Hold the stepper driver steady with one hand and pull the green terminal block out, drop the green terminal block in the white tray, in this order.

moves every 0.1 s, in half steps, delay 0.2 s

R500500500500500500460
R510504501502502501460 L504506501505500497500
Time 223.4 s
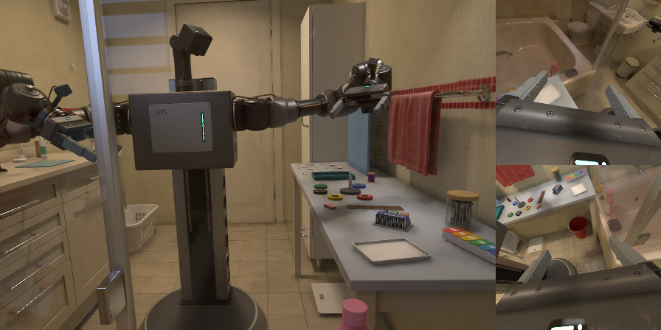C510 R420522433583556500496505400110e317507470 L571505461442545432425504566110e597495570

R524508502506508502460 L508518502510502492500
R551518503514516504460 L516538502521504485500
R576526503521524506465 L526560505533506478500
R600534503528532505500 L535576507541508469500
R613536504530538506500 L539586508546508465500
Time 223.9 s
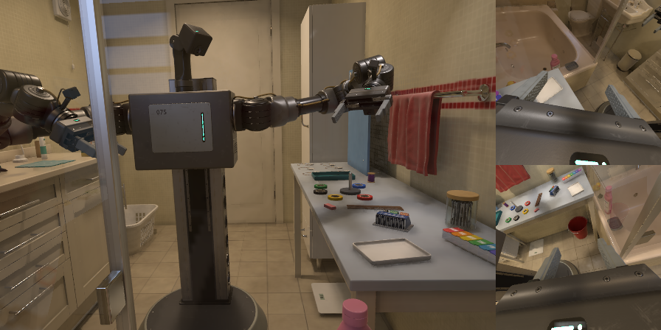C510 R428525434582558497487513402056e322508466 L574512461445558439427502568110e598488566

R616536505530540506500 L539586508547506463500
R614534507528542503500 L539584510547504463500
R612534506526542503500 L539582510543502462500
R608534507527542501500 L537582510541502463500e493454416
R608532507525542500500 L537582510539500463500e487450416
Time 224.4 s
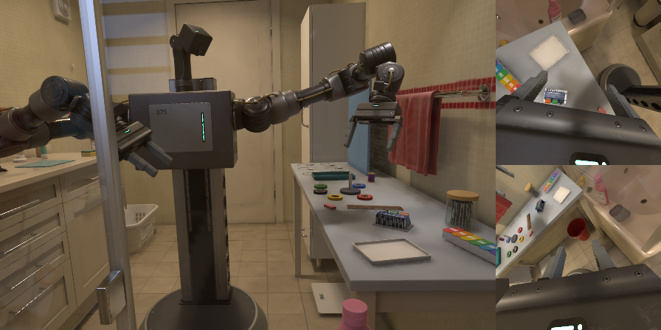C510 R453533435577562486459533415050e341510455 L583530463463587467430496571110e599476551

R608534507523544500500 L535582509539498463500e479444408
R606536505523544498500 L535582509537498462500e474450400
R608538505522546495500 L533586509537498462500e467454388
R606540505522546495500 L532588510535498462500e467472382
R604540506520546495500 L530586510532496463500
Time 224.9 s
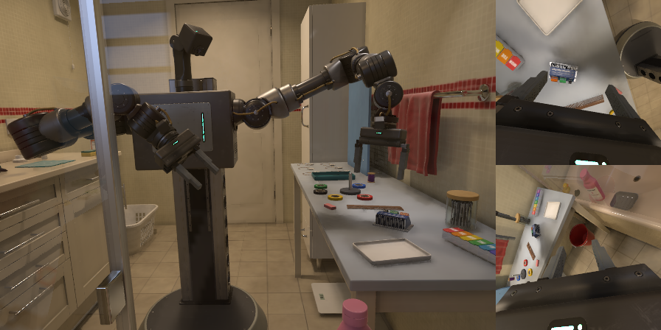C510 R480542437570566474433548443050e370511447 L592550465492600498428495570110e596465529

R596538506516544494500 L529580509527496466500
R583534507512538495500 L523572506524496471500
R559528505509528496500 L515554506516498477500
R531514502505516497500 L508528502
L499506502501500496500
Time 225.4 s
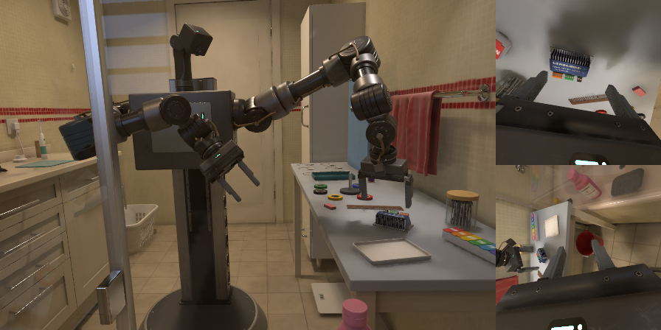C510 R503551439562568461422557477050e399513449 L598570467519595523425499567110e588463501

hold
hold
L500500500
hold
hold
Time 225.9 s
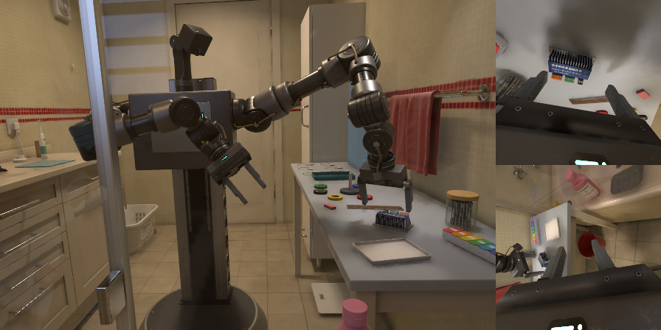C510 R505552439560568459421558481050e405514450 L599572467522594525425500566110e587465495

L503498497
L508496492
L518508488
L523522490
L523536498
L517540505501500498488
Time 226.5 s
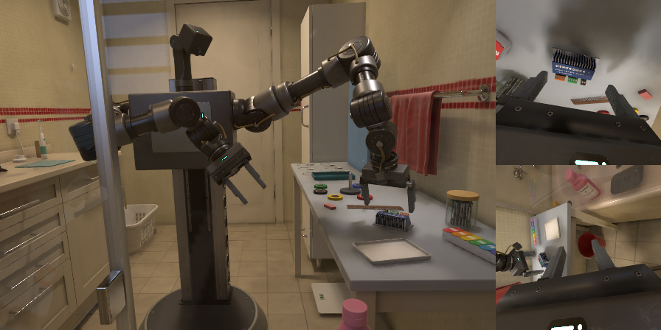C510 R505552439560568459421558481050e405514450 L601573466522594525425500567110e586467494

L512536509
L508528508500500500460
L504518507500500500460
L501508502500500500460
L499504502500500500490
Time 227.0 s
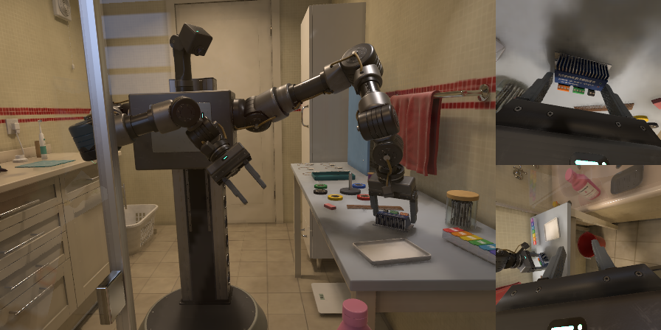C510 R505552439560568459421558481050e405514450 L605581467522594526425500566079e588471492

L499502502500500500490
L496494501500498500490
L490484497498496499500
L470470490491484502500
L449462481483468504500
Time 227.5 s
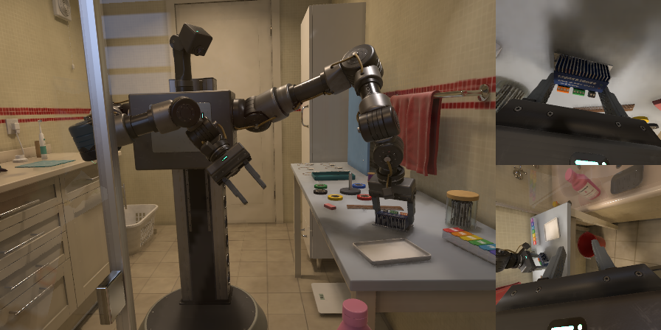C510 R505552439560568459421558481050e405514450 L605581467522594526425500566079e588471492

L428462475475450508500
L417468470472436511500
L412476467473430516500
L410482466475428516500
L408484466477426519500
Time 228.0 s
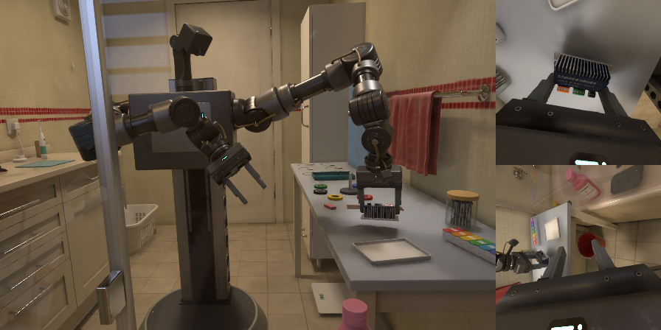C510 R505552439560568459421558481050e405514450 L588573460508599513404504528079e591469502

L408484466479426524500
L406486465483426527500
L404488465486426529500
L404488463490426530500
L400488462491426533500
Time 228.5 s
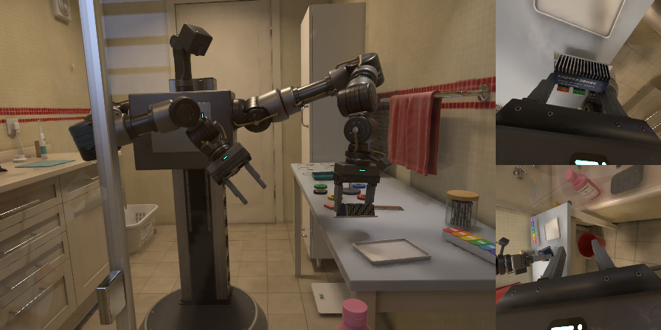C510 R505552439560568459421558481050e405514450 L565569452486599495406485468079e596475508

L397488461495430536500
L392488462496430538500
L387488458500432541500
L385488458502436542500
L385488458504446538500
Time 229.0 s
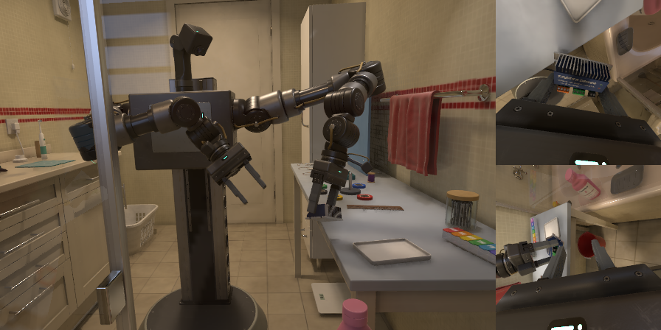C510 R505552439560568459421558481050e405514450 L543567443468592478443463426079e597479507

L388490461506456534500e472496439
L400492464504470526500e467492436
L420494473502482515500e468490442
R499500502 L451496483500492506500
hold
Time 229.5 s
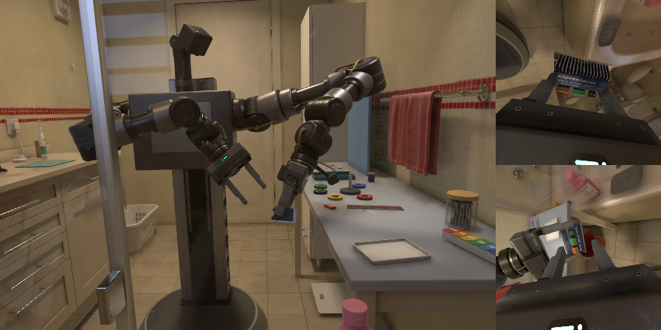C510 R505552438560568459421558481050e405514450 L516565433454582466487457411079e590478492

hold
hold
hold
hold
R501502496500500500477
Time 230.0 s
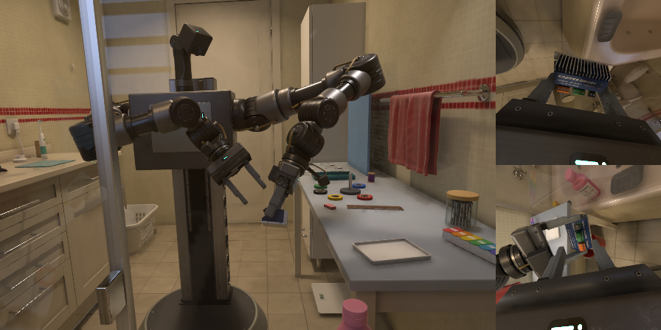C510 R505552439560568459421558481050e405514450 L513565432454582466489456411079e588477489

R505506495
R513514491
R518522488499500502500
R521526485
R521526485
R520520489
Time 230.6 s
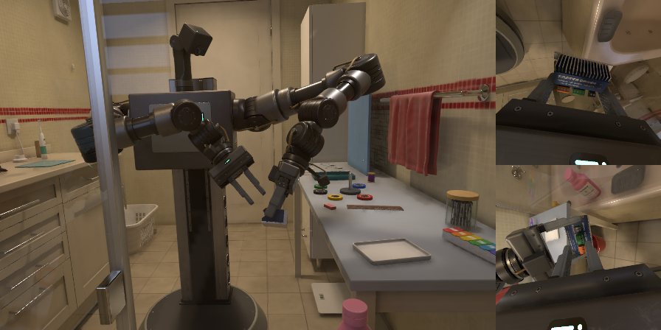C510 R508555436560569459421558481027e407516451 L513565432454582466489456411079e588477489

R515518489
R513514491500500500500
R510512492
hold
hold
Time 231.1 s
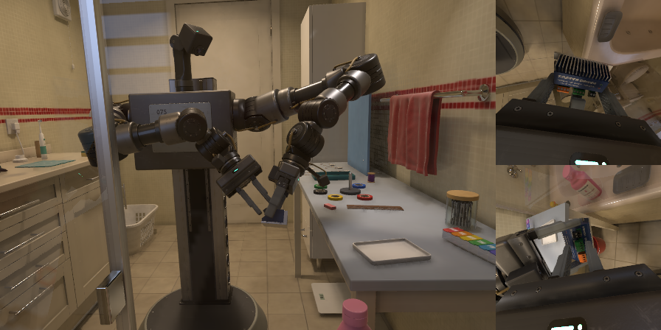C510 R512560434560569459420558481027e409518452 L513565432454582466489456411079e588477489

hold
R499500502500500500473
hold
hold
hold
L498498501
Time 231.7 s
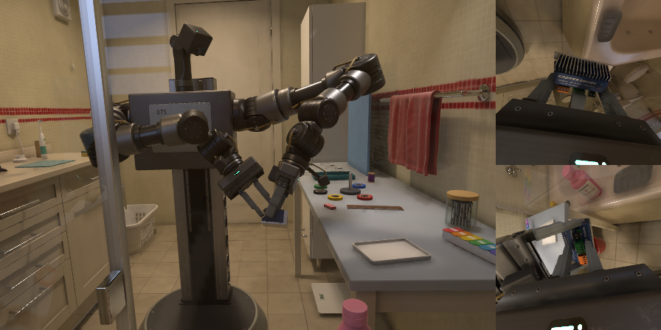C510 R513561433559569459420557481019e410518453 L513565432454582466489456411079e588477489

hold
R499494502
R497492503
R494488507
R491484510
R487480511
R484474514
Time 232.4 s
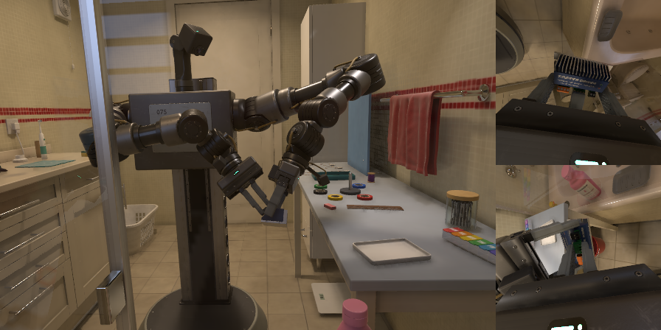C510 R512560434559569459420557481014e409518452 L512564432453582466489456411079e588477490

R479470515
R477470517
R480480511
R485484511
R490488508
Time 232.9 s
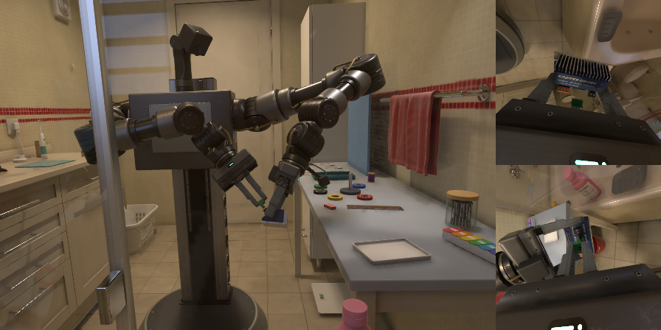C510 R508555437560569459421558481014e406515451 L513565432454582466489456411079e588477489

hold
R498498501
hold
hold
R502500501501496498500 L515498506
R504500501503492497500 L536500513499504496500
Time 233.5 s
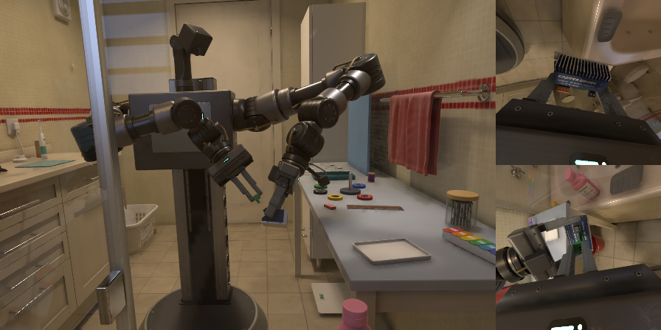C510 R506553438560569459420558481014e406514451 L513565432454582466489456411079e588477489

R506500502504488493500 L568502524497516489500
R507500504507484489500 L594504535495528478500
R507502504507482489500 L613506542493542469500
R508502502507482489500 L618508545496554462500
R508502502505484489500 L622510546497566456500
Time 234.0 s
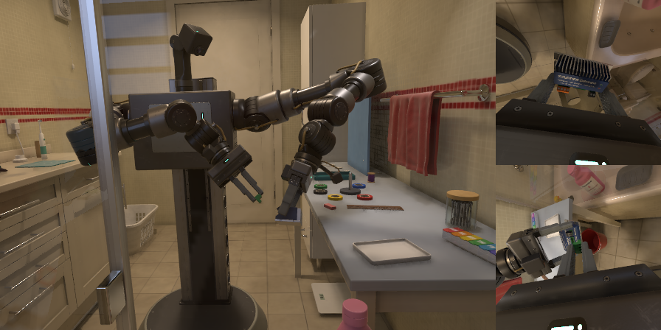C510 R507553438566567467425562476014e401518450 L527566437458585469473456414079e596480502

R508502502505484489500 L621510544499572454500e508494527
R505502503504484491500 L615510544503576457500e499484512
R505502503504484491500 L609510543506576460500
R506500502504486491500 L607510540508578463500
R506500502504486491500 L605510540511580466500
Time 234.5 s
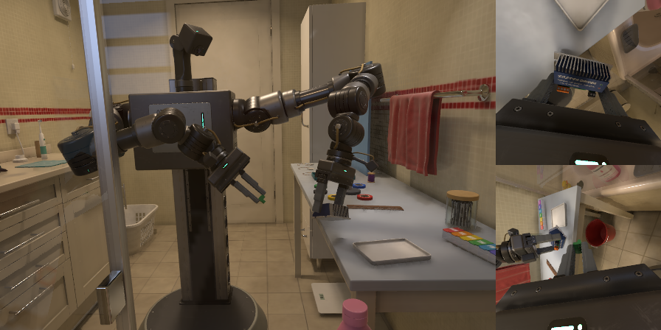C510 R509554439575563480434569469014e396524450 L556568448476596487420473447079e597479509

R505502503504486491500 L602510539516580469500
R505502503504486491500 L600510538520580472500
R506502502504486491500 L598512538523578475500
R505500503504486491500 L598514538526578478500
R505500503505484489500 L590516534527572482500
